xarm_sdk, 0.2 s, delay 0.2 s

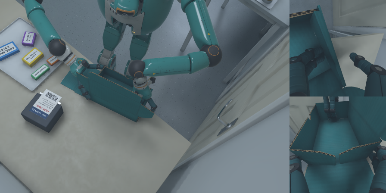R 477 24 884, 12 86 -50, 99 -14 1, 126, tips 0 -86 138, 12 84 140, -12 81 142. L 504 269 895, 17 38 -91, 36 84 42, 61, tips 0 37 145, 12 -42 146, -12 -40 146. Base. Camera 992 248 1963, -45 0 -89, -34 93 17
right.set_servo_cartesian([476.9, 23.9, 883.6, 178.4, -60.2, 83.6])
right.set_gripper_position(850)
right.move_thumb(0.0, -86.1, 137.9)
right.move_index(11.5, 83.7, 139.9)
right.move_middle(-11.5, 80.7, 141.8)
left.set_servo_cartesian([504.1, 268.9, 895.0, 155.3, 0.6, 156.6])
left.set_gripper_position(412)
left.move_thumb(0.0, 37.3, 144.9)
left.move_index(11.5, -42.0, 145.7)
left.move_middle(-11.5, -39.8, 145.9)
base.move(0.0, 0.0, 0.0)

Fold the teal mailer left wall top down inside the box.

right.set_servo_cartesian([475.7, 22.9, 879.7, 179.6, -60.0, 83.0])
right.set_gripper_position(848)
right.move_thumb(0.0, -70.6, 144.7)
right.move_index(11.5, 78.2, 142.6)
right.move_middle(-11.5, 54.2, 149.7)
left.set_servo_cartesian([507.5, 261.9, 908.6, 142.5, 0.4, 140.9])
left.set_gripper_position(418)
left.move_thumb(0.0, 37.7, 144.9)
left.move_index(11.5, -42.3, 146.4)
left.move_middle(-11.5, -37.6, 146.4)
